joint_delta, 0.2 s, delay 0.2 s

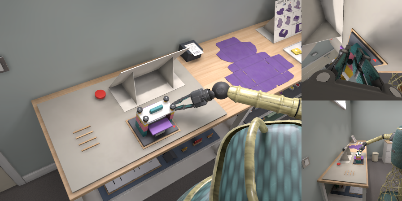R joints 116 102 46 123 -63 -33 82, 566 -435 106, 52 63 -58, -80 13 -59, 17. Torso joints 724. Base. Camera 130 248 1097, 43 -46 -78, -65 -76 10

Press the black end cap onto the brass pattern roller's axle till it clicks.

R500498500501499502502492 B500500500
